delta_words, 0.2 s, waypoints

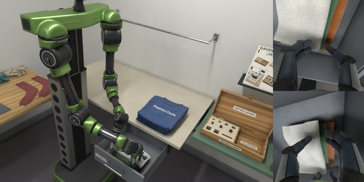R 94 1133 914, 6 100 7, -65 9 -76, 35, tips 0 -27 146, 12 25 146, -12 25 147. L -53 1121 1022, 4 100 7, -48 8 -87, 37, tips 0 27 145, 12 -26 146, -12 -26 146. Base. Camera 1854, 4 53 84, 100 -8 0

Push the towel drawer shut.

R up 30 tipaway 0 open 1t500500500i500500500m500500500 L up 30 tipright 1 open 1t500500500i500500500m500500500 B500500499
